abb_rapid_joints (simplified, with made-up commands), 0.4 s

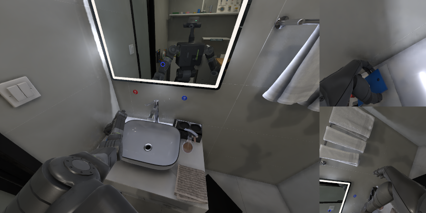R joints -6 32 45 121 93 -70 74, 386 -362 1126, 41 91 9, 85 -35 -39, 96, tips 15 -12 123, 21 106 124, 4 106 125, -13 107 122, -28 104 102. L joints 30 30 35 44 -34 -82 81, 308 702 735, -9 -3 -100, 55 -84 -2, 63, tips 15 -5 124, 24 -83 125, 6 -83 125, -10 -40 63, -21 -39 56. Torso joints 333. Base. Head 35 36. Camera 70 52 1439, 65 47 -60, 58 -82 -1
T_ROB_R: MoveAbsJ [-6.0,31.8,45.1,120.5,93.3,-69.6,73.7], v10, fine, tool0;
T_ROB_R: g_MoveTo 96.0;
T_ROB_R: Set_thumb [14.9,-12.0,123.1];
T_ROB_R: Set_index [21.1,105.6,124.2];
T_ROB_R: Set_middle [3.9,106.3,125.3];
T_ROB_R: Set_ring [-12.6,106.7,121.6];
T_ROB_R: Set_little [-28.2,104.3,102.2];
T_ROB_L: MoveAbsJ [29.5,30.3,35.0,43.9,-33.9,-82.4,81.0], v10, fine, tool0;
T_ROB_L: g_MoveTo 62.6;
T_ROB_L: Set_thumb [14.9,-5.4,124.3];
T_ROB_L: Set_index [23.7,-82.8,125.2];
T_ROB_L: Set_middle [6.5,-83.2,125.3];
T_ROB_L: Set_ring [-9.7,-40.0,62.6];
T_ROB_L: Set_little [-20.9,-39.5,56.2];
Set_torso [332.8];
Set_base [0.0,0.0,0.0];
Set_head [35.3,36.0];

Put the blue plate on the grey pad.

T_ROB_L: MoveAbsJ [32.1,33.7,32.6,47.9,-28.1,-95.8,52.1], v150, fine, tool0;
T_ROB_L: g_MoveTo 47.6;
T_ROB_L: Set_thumb [16.4,-27.9,122.3];
T_ROB_L: Set_index [22.9,-71.5,124.3];
T_ROB_L: Set_middle [6.3,-73.0,123.3];
T_ROB_L: Set_ring [-9.7,-40.1,58.6];
T_ROB_L: Set_little [-20.9,-39.5,54.2];
Set_head [35.2,35.9];
